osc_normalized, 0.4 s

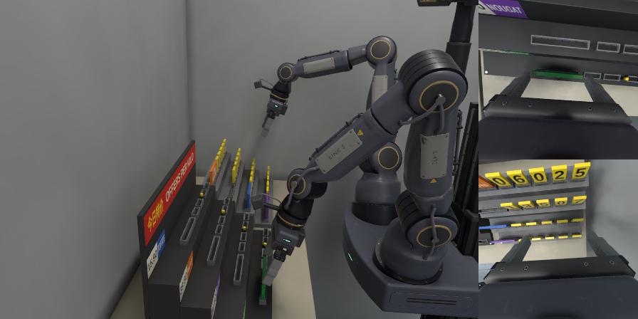R 433 -400 254, 34 0 -94, 0 -100 0, 110. L 407 223 87, 34 0 -94, 0 -100 0, 107. Base. Camera 421 1008 620, 7 -94 -33, -100 -8 2

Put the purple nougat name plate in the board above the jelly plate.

[-0.002, 0.000, 0.001, 0.000, 0.000, 0.000, -1.00, -0.183, -0.255, 0.094, 0.000, 0.000, 0.000, -0.94, 0.000, 0.000, 0.000]
